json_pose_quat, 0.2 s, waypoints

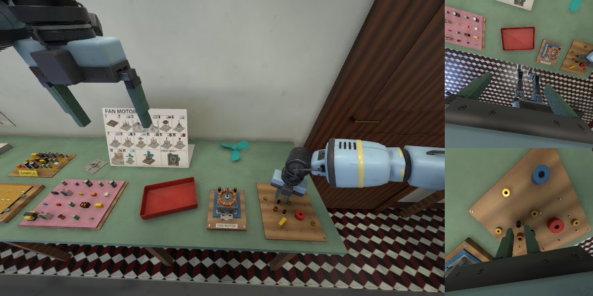R 464 -224 61, 0 0 -100, -42 -91 0, 22. L 377 212 463, 0 0 -100, 0 -100 0, 110. Base. Head 2 42. Camera 145 2 608, 74 3 -67, 3 -100 0
{"right": {"position": [0.464, -0.224, 0.061], "rotation": [0.001, 0.977, -0.214, -0.001], "gripper": 0.022}, "left": {"position": [0.377, 0.212, 0.463], "rotation": [0.001, 1.000, 0.001, 0.000], "gripper": 0.110}, "base": [0.000, 0.000, 0.000], "head": [0.034, 0.734]}

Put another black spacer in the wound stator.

{"right": {"position": [0.465, -0.225, 0.058], "rotation": [0.002, 0.977, -0.213, 0.000]}}
